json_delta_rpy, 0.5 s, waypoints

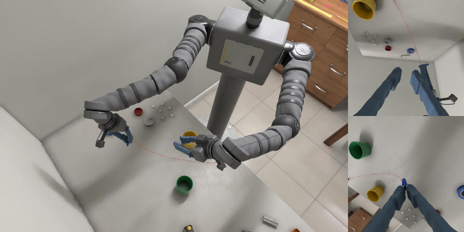R 648 -325 239, -13 27 -95, 24 -92 -30, 3. L 617 -92 342, -17 -72 -68, 93 -34 13, 20. Camera 984 26 1163, -49 -20 -85, -40 92 2

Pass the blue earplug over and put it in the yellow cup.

{"right": {"position": {"x": 0.1, "y": 61.1, "z": 59.7}, "rotation": {"roll": 6.0, "pitch": -9.9, "yaw": 31.1}, "grip": 0.00}, "left": {"position": {"x": 30.1, "y": -29.6, "z": 7.8}, "rotation": {"roll": -17.8, "pitch": -21.2, "yaw": -12.4}}}
